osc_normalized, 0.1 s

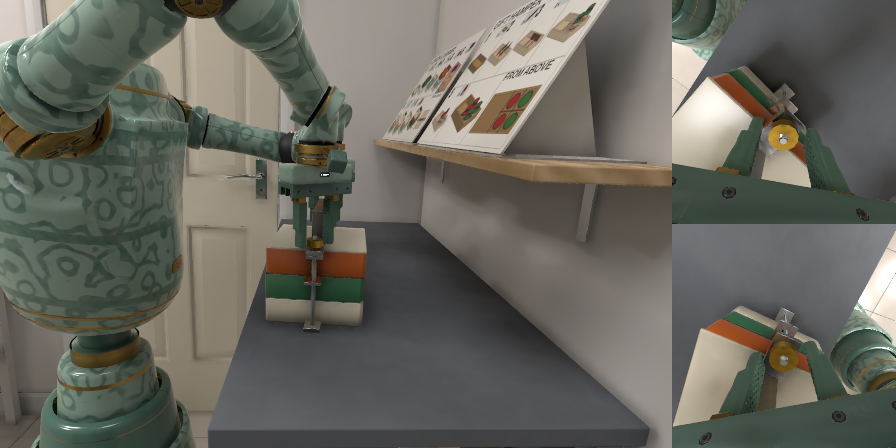R 423 -149 162, 1 1 -100, -84 -54 -1, 42. L 447 53 159, -1 -1 -100, 88 47 -1, 42. Base. Camera 414 -803 335, 6 97 -22, 100 -6 4

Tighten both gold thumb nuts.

[0.000, 0.000, 0.000, 0.000, 0.000, 0.000, 0.20, 0.001, -0.002, -0.002, 0.000, 0.000, 0.000, 0.20, 0.000, 0.000, 0.000]
